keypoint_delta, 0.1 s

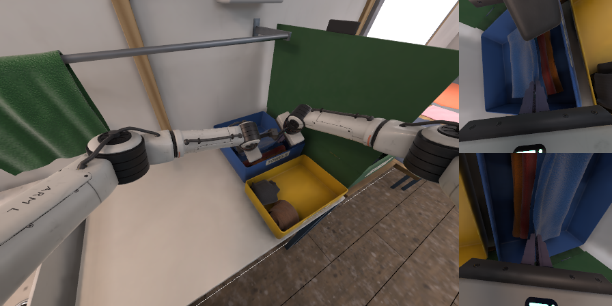R 247 484 576, 6 83 55, -41 -48 78, 5. L 84 481 491, 12 81 57, 40 48 -78, 3. Base. Head 0 45. Camera 1359, 0 71 71, 100 0 0

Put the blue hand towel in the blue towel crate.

R500499501500500500504505493 L500500500500499501503504494 B500500500 E501500
